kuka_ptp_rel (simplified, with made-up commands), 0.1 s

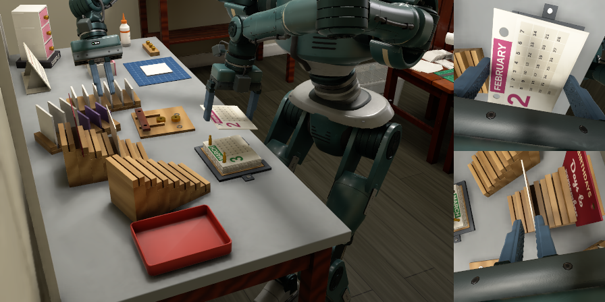R joints 113 68 -116 96 -56 59 -44, 501 -283 977, 23 53 -82, 89 -45 -5, 16. L joints 109 3 -106 116 -90 66 -3, 311 -68 915, 16 -10 -98, -89 42 -18, 99. Torso joints 355. Base. Camera 1125 682 1464, -63 -59 -51, -68 73 0

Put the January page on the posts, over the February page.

R: PTP_REL {A1 -0.07, A2 0.15, A3 -0.07, A4 0.33, A5 -0.42, A6 -0.53, A7 0.32}
L: PTP_REL {A1 -2.22, A2 -0.66, A3 -1.00, A4 -1.70, A5 1.67, A6 0.25, A7 -1.27}
L: GRIP(93.4)
